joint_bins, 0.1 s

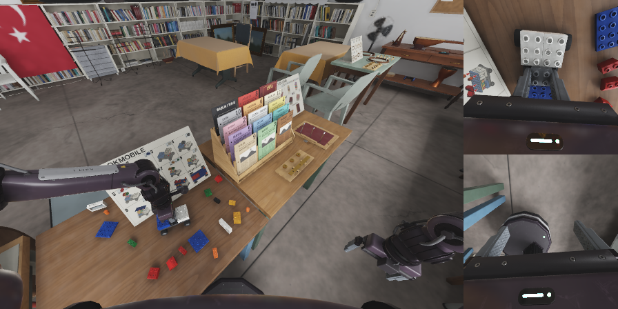R joints 64 109 -97 123 -59 -9 -39, 236 -451 104, 0 0 -100, -63 -77 0, 110. L joints 89 53 -122 106 -59 -9 -107, 409 257 58, 0 1 -100, -92 -38 0, 30. Torso joints 764. Base. Head 0 46. Camera 134 -1 716, 70 0 -72, 0 -100 0

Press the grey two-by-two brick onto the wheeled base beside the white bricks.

128 128 128 128 128 128 128 255 128 128 128 128 128 128 128 1 128 128 128 128 128 128
